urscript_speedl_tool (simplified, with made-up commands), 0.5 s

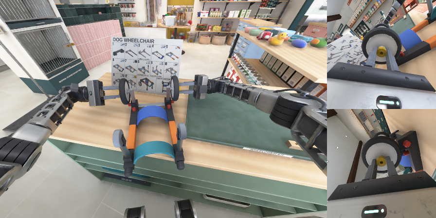R 81 294 455, -99 -1 -11, 2 96 -28, 26. L -206 294 424, 99 0 11, 8 77 -63, 27. Base. Head -7 43. Camera 405, 0 69 73, 100 0 0

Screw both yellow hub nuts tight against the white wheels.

right: speedl(in_tool([-0.001, 0.000, 0.000, 0.00, 0.01, 0.45]), a=5)
right: rq_move(213)
left: speedl(in_tool([0.000, 0.002, 0.000, 0.00, 0.00, 0.46]), a=5)
left: rq_move(216)
set_base([0.000, 0.000, 0.000])
set_head([0.00, 0.00])
